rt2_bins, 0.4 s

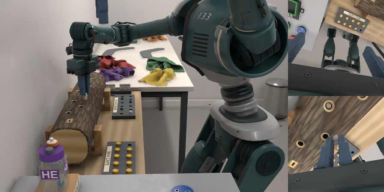R 470 -147 194, 1 0 -100, -71 -71 -1, 10. L 416 152 484, 0 0 -100, 0 -100 0, 110. Base. Camera 465 975 571, -17 -93 -34, -98 18 0

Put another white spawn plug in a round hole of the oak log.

0 138 141 130 128 128 128 242 128 128 128 128 128 128 0 128 128 128
